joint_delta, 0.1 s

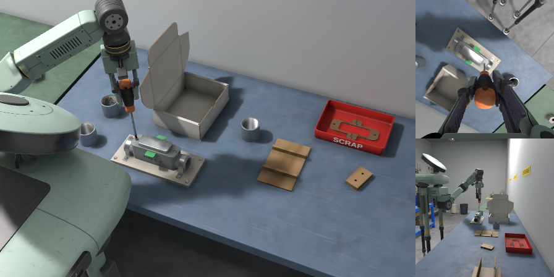R joints -75 116 54 108 52 112 95, 571 74 239, 0 0 -100, -59 81 0, 31. Torso joints 589. Base. Camera -342 -640 1249, 61 32 -72, 43 -90 -5

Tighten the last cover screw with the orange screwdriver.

R495504502502497495219469 B500500500
